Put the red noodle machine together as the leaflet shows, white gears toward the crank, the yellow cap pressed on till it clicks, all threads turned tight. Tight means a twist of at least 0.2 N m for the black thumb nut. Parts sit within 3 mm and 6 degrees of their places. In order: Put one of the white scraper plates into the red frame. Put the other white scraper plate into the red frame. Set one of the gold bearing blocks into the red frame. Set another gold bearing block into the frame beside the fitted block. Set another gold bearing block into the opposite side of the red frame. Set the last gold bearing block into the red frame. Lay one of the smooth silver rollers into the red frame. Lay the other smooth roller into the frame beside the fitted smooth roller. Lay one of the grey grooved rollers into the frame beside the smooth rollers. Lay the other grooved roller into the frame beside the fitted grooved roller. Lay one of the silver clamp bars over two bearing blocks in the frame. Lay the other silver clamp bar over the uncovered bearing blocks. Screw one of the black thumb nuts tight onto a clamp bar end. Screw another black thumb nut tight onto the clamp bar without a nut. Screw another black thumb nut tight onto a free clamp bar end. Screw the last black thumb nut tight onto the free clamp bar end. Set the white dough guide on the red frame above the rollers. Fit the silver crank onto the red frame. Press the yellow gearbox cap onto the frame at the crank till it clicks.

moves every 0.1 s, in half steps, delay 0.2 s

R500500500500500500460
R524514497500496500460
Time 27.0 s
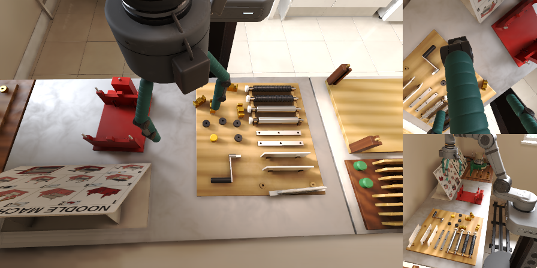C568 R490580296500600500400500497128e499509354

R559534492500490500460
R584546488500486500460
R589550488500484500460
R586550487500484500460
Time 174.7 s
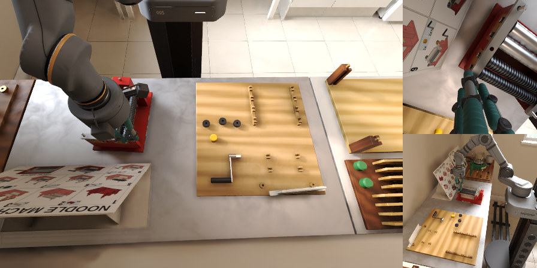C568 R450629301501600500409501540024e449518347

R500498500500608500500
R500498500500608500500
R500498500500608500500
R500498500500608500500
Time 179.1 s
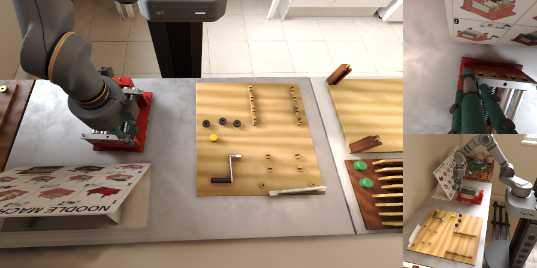C568 R450628301500600499443499418033e448518348

R500500500500392500500
R500500500500392500500
R500500500500392500500
R500500500500392500500
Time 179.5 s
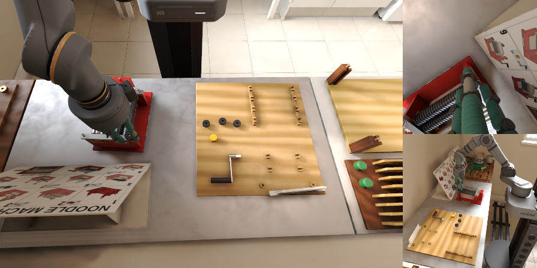C568 R449628301500600499522499402033e447520349

R500500500501400502487
R500500500501440502500
R500500500500480500500
hold
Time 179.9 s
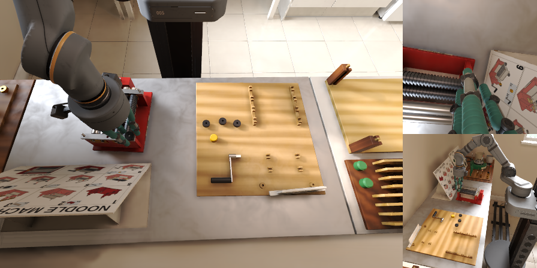C568 R449628301499600499583500444029e447520349

R499500498500508500500
R499500498500546500500
R499500498500588500494
R499500498500606500500
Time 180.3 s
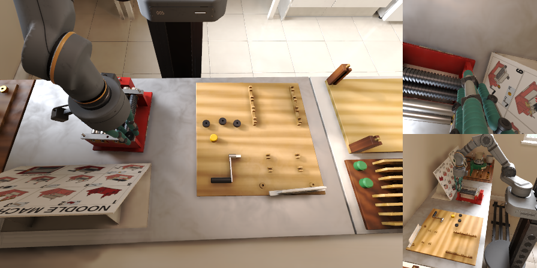C568 R450628301500600499581500441024e447520349

R499500498500606500500
R499500498499608498500
R499500498499608498500
R499500498500608500500e498502501
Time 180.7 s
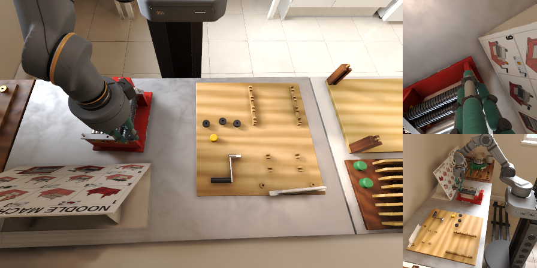C568 R450628301500600500516500401024e447519348

R499500498500608500500
R500500500500608500500
R500500500500606500500
R500500500499608498500
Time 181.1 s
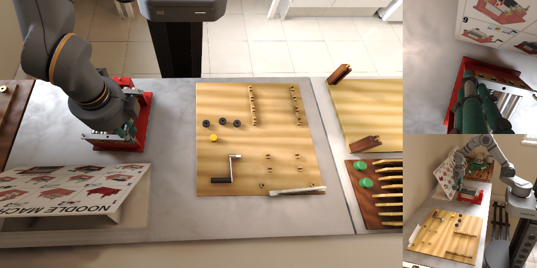C568 R450628301500600500438500422024e448519348

R500500500499608498500
R500500500500608500500
R499500498500608500500
R499500498500608500500
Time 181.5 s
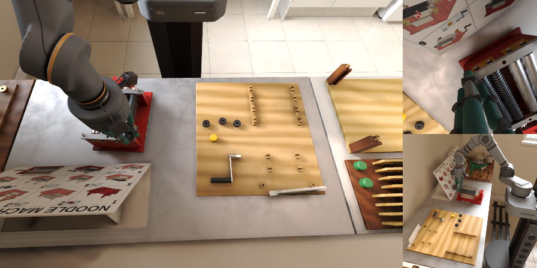C568 R450628301500600500400500491024e448519347

R500500500500608500500
R500500500500608500500
R500500500500608500500
R499498498500608500500
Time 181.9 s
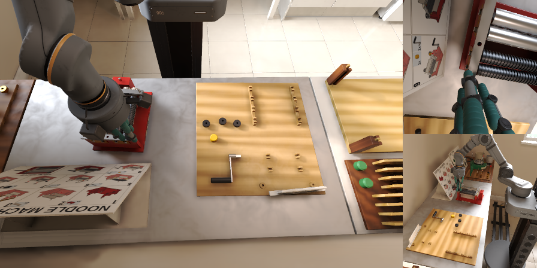C568 R450628301500600500426500567024e449518347

R499498498500608500500e499498503
R500498500498606501500
R500498500498608501500
R499498498500608500500
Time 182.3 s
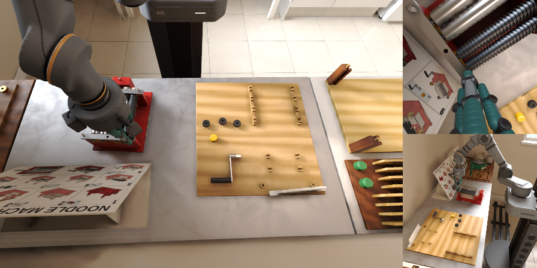C568 R450628301500600500499500600024e450517346

R499498498500608500500
R499498498500608500500
R500498500500608500500
R500498500498608501500
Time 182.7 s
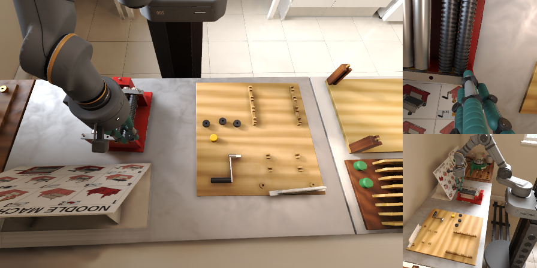C568 R450628301500600500565500576024e451516346

R500498500498600501500
R500498500500562500500
hold
hold
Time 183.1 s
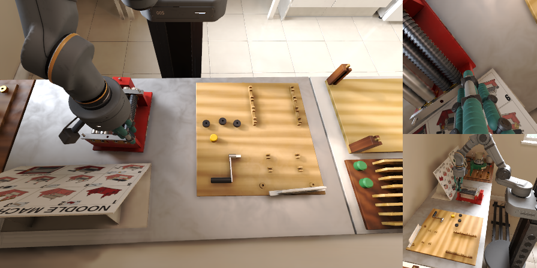C568 R450628301499600499600501501024e453515345

hold
R500498500500500500510
R500498500500494500509
R500498500500456500500
R500500500500414500500
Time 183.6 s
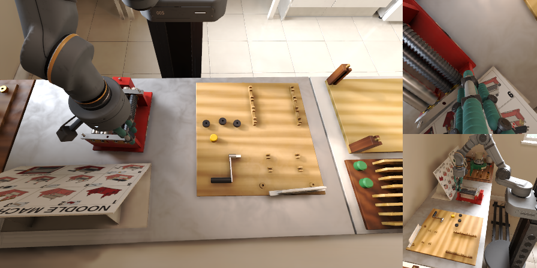C568 R450628301499600499600500497025e454516345

R498502501500396500500
R498502501500392500500
R500500500500392500500
R502500499500392500500e487506506
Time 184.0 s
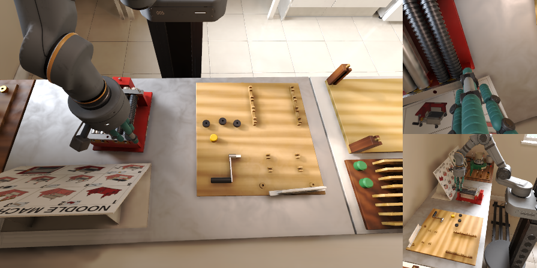C568 R449628301500600499587501549033e453516345

R500500500500392500500
R498500501500392500500
R500500500500394500500
R502500499500394500500
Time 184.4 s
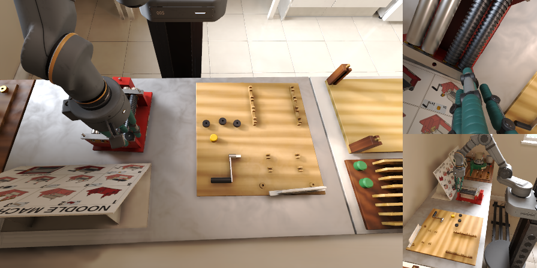C568 R449628301500600499523501597033e450517346

R500500500500392500500
R498500501500392500500
R500500500501392502500
R500500500501392502500
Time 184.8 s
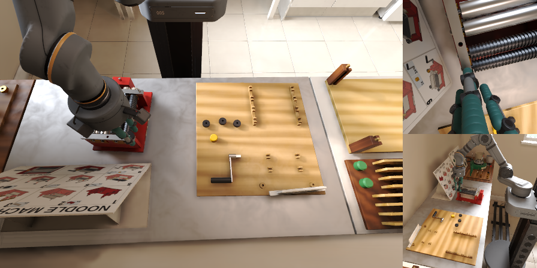C568 R449628301500600499445501583033e449517347

R500500500502392499500
R498500501500392500500
R500500500500394500500
R500500500500394500500
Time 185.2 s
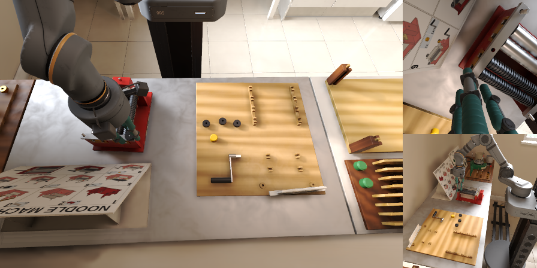C568 R449628301500600500401500516033e449518347

R500500500501392502500
R500500500501392502500
R500500500500392500500
R500500500500392500500
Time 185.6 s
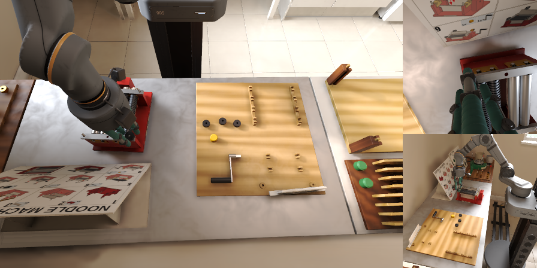C568 R449628301500600499415500448033e448519348

R500500500500392500500
R500500500501392502500
R500500500501392502500
R500500500500392500500e493508504
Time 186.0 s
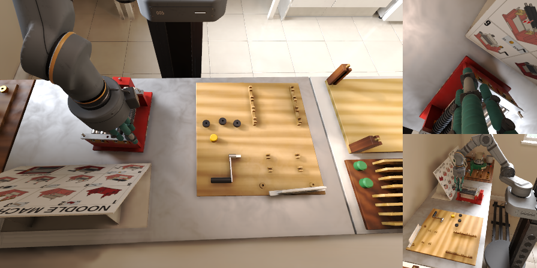C568 R449628301500600499490499400033e448519348

R500500500500392500500
R498500501500400500487
R502500499500438500500
R502500499
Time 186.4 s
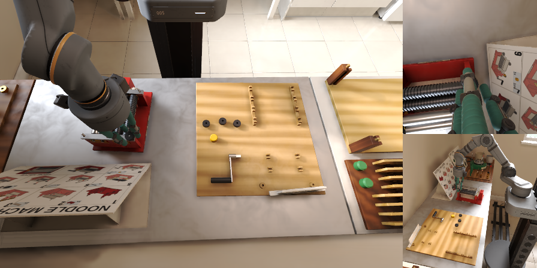C568 R449628301499600499566500425033e447520349

hold
R499500498500510500500
R499500498500548500500
R499500498500586500494
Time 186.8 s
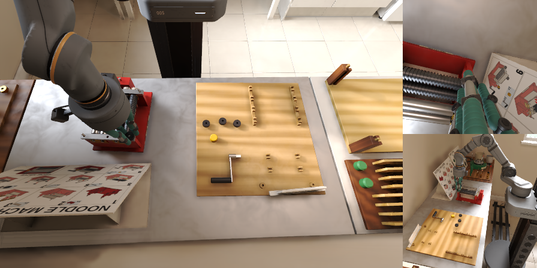C568 R450628301500600499584500446025e447520349

R499500498500604500500
R499500498500608500500
R499500498500608500500
R500500500500608500500
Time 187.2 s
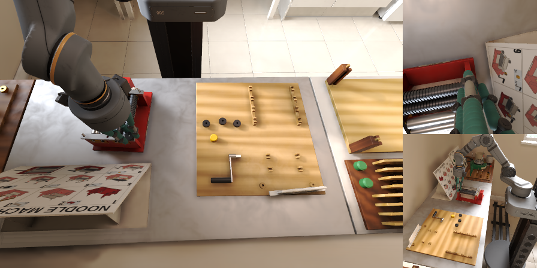C568 R450628301500600500544500410024e447520348

R500500500500608500500
R500500500499608498500
R500500500499606498500e497500502
R499498498500606500500
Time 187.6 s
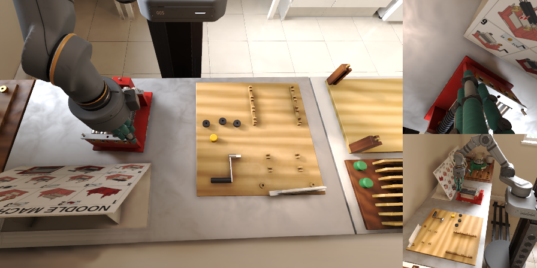C568 R450628301500600500463500407024e448519348

R499498498500608500500
R500498500500608500500
R500498500500608500500
R500498500500608500500
